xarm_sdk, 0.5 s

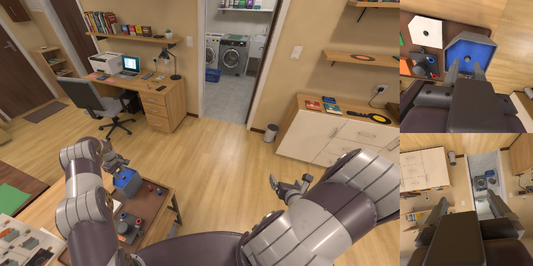R 298 -423 1082, 78 -35 -53, 41 91 0, 94. L 541 371 928, -1 0 -100, 87 -50 -1, 35. Base. Camera 24 -12 1686, 72 -10 -69, -14 -99 0
right.set_servo_cartesian([298.4, -422.9, 1081.9, -179.9, 58.1, 156.0])
right.set_gripper_position(850)
left.set_servo_cartesian([541.2, 370.9, 927.8, -179.3, 0.4, 60.3])
left.set_gripper_position(313)
base.move(0.0, 0.0, 0.0)

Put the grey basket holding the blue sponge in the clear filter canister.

right.set_servo_cartesian([298.4, -422.9, 1081.9, -180.0, 58.1, 156.0])
left.set_servo_cartesian([543.7, 369.0, 898.4, -179.7, 0.2, 60.4])
base.move(0.1, -0.1, 0.0)
